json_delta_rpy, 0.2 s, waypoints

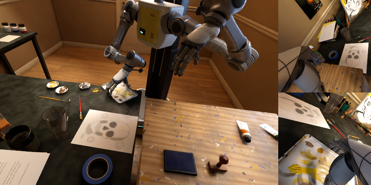R 470 168 6, -1 0 -100, 100 -1 -1, 104, tips 7 -30 121, 25 134 120, 7 134 120, -11 133 118. L 432 544 366, 0 0 -100, -100 0 0, 104, tips 9 10 133, 25 -112 135, 6 -113 135, -11 -113 131. Camera 880 789 609, -53 -57 -63, -77 63 8

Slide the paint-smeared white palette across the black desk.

{"right": {"position": {"x": -4.5, "y": -1.9, "z": -0.8}, "rotation": {"roll": -0.3, "pitch": -0.1, "yaw": -4.2}, "thumb": {"thumb_x": -1.0, "thumb_y": 4.8, "thumb_z": 2.4}, "index": {"index_x": -0.3, "index_y": -1.6, "index_z": 1.0}, "middle": {"middle_x": -0.4, "middle_y": -1.0, "middle_z": 0.3}, "ring": {"ring_x": -0.1, "ring_y": -2.5, "ring_z": 1.4}}, "left": {"position": {"x": 0.1, "y": 0.1, "z": 0.0}, "rotation": {"roll": 0.0, "pitch": -0.1, "yaw": 0.0}}}
